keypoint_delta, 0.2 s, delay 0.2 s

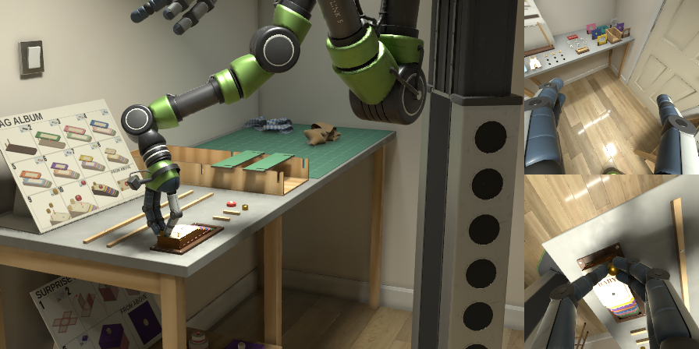R -221 497 1540, -1 100 0, -74 0 68, 8, tips 0 -13 145, 12 10 146, -12 13 147. L -141 24 1007, -73 57 -38, -47 -1 88, 126, tips 0 75 145, 12 -74 147, -12 -74 147. Base. Camera 547, 0 24 97, 100 0 0

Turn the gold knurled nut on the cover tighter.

R500501501507500494495500505t500497500i500505500m500505500 L500500500 B500500500
